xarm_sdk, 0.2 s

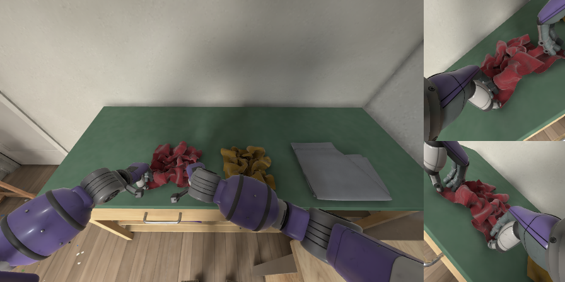R 373 64 147, 1 1 -100, 96 29 1, 10, tips 16 35 124, 21 61 126, 4 59 125, -12 60 122. L 377 247 148, 1 -1 -100, -100 8 -1, 14, tips 15 -33 125, 22 -63 127, 4 -61 126, -13 -60 121. Base. Head 0 49. Camera 96 0 713, 66 0 -75, 0 -100 0
right.set_servo_cartesian([373.2, 63.9, 147.3, 179.4, -0.4, 106.7])
right.set_gripper_position(92)
right.move_thumb(15.6, 34.9, 124.3)
right.move_index(20.8, 61.2, 126.1)
right.move_middle(3.7, 59.2, 125.2)
right.move_ring(-12.3, 60.1, 121.6)
left.set_servo_cartesian([376.5, 246.7, 148.0, -179.6, -0.4, -94.8])
left.set_gripper_position(124)
left.move_thumb(15.1, -32.7, 125.1)
left.move_index(21.5, -62.9, 126.8)
left.move_middle(4.2, -60.7, 126.2)
left.move_ring(-12.6, -60.1, 121.4)
base.move(0.0, 0.0, 0.0)
head.move(0.0, 48.8)

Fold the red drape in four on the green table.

right.set_servo_cartesian([367.1, 55.8, 144.3, 179.8, -0.1, 106.6])
right.set_gripper_position(94)
right.move_thumb(14.6, 32.9, 124.3)
right.move_index(20.8, 58.2, 125.1)
right.move_middle(3.7, 59.0, 125.2)
left.set_servo_cartesian([371.4, 257.8, 145.0, -180.0, -0.1, -94.6])
left.set_gripper_position(119)
left.move_thumb(15.1, -33.7, 124.1)
left.move_index(21.7, -62.7, 126.0)
left.move_middle(4.1, -61.0, 126.9)
left.move_ring(-12.6, -60.4, 121.4)
base.move(-0.1, 0.0, 0.0)
